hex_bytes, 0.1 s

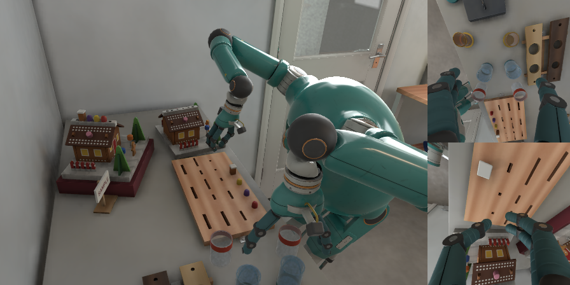R 28 562 939, -29 95 7, -73 -17 -67, 23, tips 0 -21 145, 12 19 147, -12 19 146. L 150 458 402, -1 100 0, -100 -1 -9, 126, tips 0 75 145, 12 -74 147, -12 -74 147. Base. Camera 652, 1 51 86, 100 -3 0

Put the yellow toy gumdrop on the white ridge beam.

8F082180C7FA889757D17800800800800800800800800800800800800800800800000800800800800800800800800800800800800
